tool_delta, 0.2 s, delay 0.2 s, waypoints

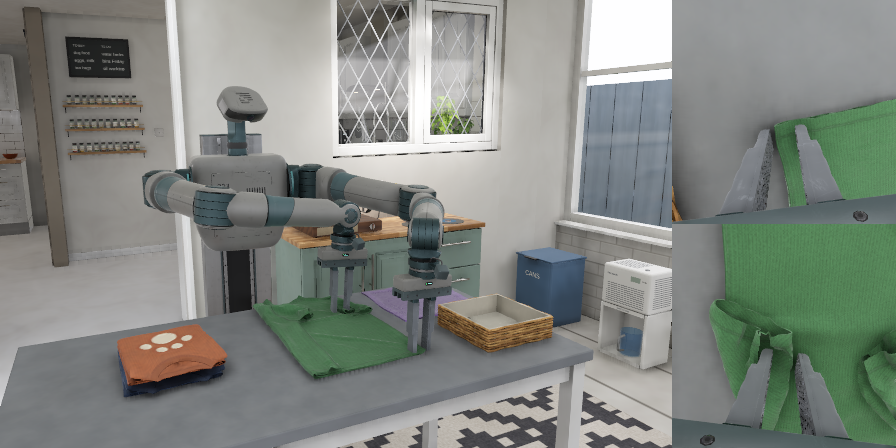R 4 499 1400, -6 100 -2, -94 -6 -32, 25. L 182 503 1148, -4 100 -2, -90 -5 -43, 25. Base. Camera 517, 0 19 98, 100 1 0

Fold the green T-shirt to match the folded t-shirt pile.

R500493499501499500487 L500508501500500500487
